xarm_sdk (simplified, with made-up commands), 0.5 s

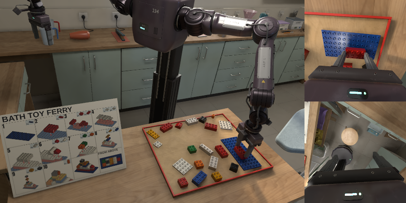R 513 -368 362, 0 0 -100, 0 -100 0, 110. L 210 641 55, 0 0 -100, 58 82 0, 57. Base. Camera 1053 685 779, -68 -46 -57, -60 79 8
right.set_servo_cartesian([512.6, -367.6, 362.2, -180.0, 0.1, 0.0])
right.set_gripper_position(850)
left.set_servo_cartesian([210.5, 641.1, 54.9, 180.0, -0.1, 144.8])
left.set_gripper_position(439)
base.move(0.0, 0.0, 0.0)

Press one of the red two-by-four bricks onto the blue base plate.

right.set_servo_cartesian([511.9, -369.7, 361.6, -179.9, 0.1, 0.0])
left.set_servo_cartesian([209.6, 640.2, 41.5, 180.0, -0.1, 144.8])
left.set_gripper_position(392)
base.move(0.1, 0.0, 0.0)
